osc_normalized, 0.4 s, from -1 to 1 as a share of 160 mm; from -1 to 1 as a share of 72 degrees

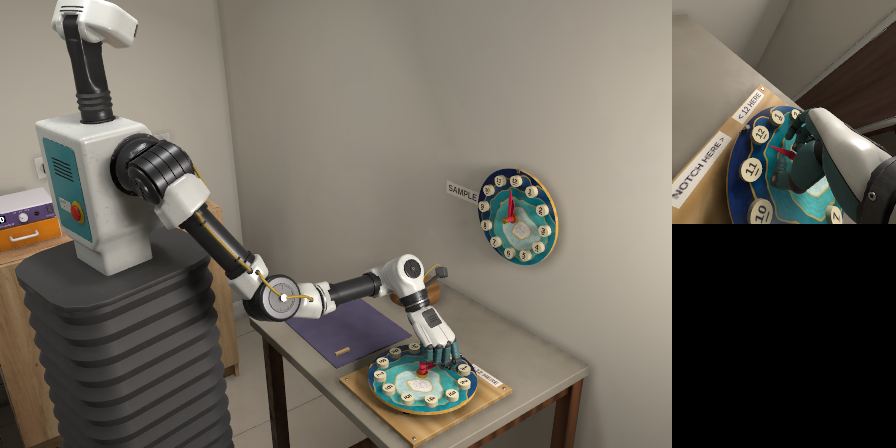R 413 -556 846, 0 1 -100, -19 -98 -1, 18, tips 17 24 106, 17 70 108, 6 43 74, -10 40 65, -21 39 59. Base. Camera -584 -1231 1729, 65 64 -41, 69 -72 -4

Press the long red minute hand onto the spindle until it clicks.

[-0.001, -0.002, 0.006, 0.000, 0.000, 0.000, 0.67, 0.005, 0.035, 0.000, 0.008, -0.038, 0.000, 0.000, 0.000, 0.000, 0.000, 0.000, 0.000, 0.000, 0.000, 0.000, 0.000, 0.000, 0.000]
